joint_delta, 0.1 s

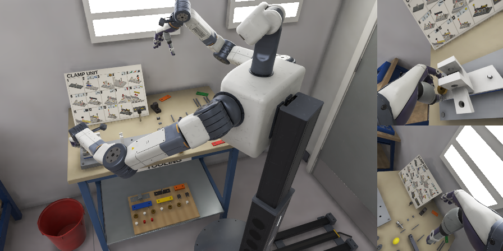R joints 79 15 -43 96 41 -115 49, 592 -73 461, 0 0 -100, 100 0 0, 96, tips 15 -12 123, 21 106 124, 4 106 125, -13 107 122, -28 104 102. L joints 49 41 -52 55 68 -43 -13, 693 379 59, 1 0 -100, -97 26 -1, 11, tips 1 -29 125, 30 -65 126, 7 -44 70, -10 -41 62, -22 -41 56. Torso joints 835. Base. Camera -319 777 1015, 51 -58 -63, -74 -67 2

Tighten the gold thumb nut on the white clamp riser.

L500500500500500500500509t517506500i485494500m500500500r500500500l501500499 B500500500
